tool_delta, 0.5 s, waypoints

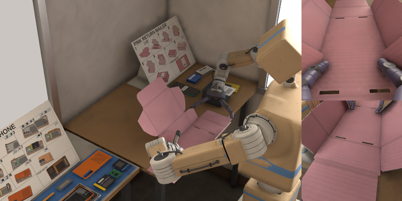R 288 1303 1758, -28 57 -77, -94 1 35, 126, tips 0 -101 126, 0 102 129. L 146 1320 1527, 47 56 68, 82 0 -57, 87, tips 0 54 146, 0 -49 147. Base. Camera 2135, 0 57 82, 100 0 0

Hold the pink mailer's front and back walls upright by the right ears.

R520479541489500506500t500500500i500500500 L493502504500499499506t500501500i500495500 B500500499
